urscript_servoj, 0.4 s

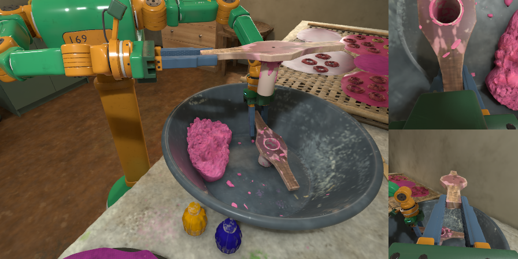R joints 83 -5 -77 59 -36 25 -65, 417 256 371, 8 100 -4, 100 -8 0, 25. L joints 65 96 -91 90 96 -48 -11, 306 450 66, 27 0 -96, -3 -100 -1, 26. Torso joints 738. Camera 825 144 537, -76 15 -63, 21 98 -2
servoj([1.4550, -0.0859, -1.3410, 1.0356, -0.6353, 0.4358, -1.1414]) # right
rq_move(175) # right
servoj([1.1263, 1.6834, -1.5948, 1.5632, 1.6757, -0.8379, -0.1962]) # left
rq_move(173) # left
set_torso([0.738])

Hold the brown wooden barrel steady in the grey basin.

servoj([1.4491, -0.0866, -1.3350, 1.0354, -0.6347, 0.4358, -1.1486]) # right
rq_move(254) # right
servoj([1.1202, 1.6701, -1.5972, 1.5498, 1.6800, -0.8584, -0.2063]) # left
rq_move(255) # left
